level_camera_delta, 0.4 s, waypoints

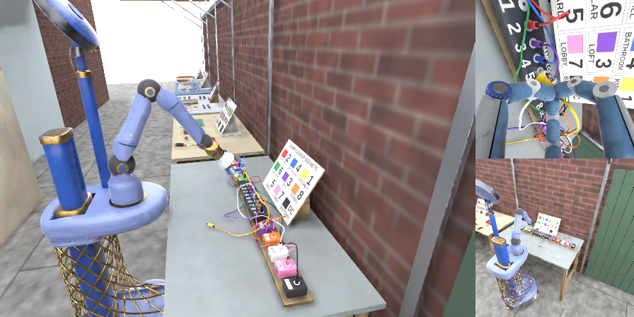R 10 608 1267, 68 73 9, 66 -56 -49, 1, tips 0 -8 130, 7 2 134, -9 2 134. Base. Camera 1618, -1 38 92, 100 2 0

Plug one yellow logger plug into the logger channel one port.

R510524571465479491503t500509493i479490481m520492483 B500500500
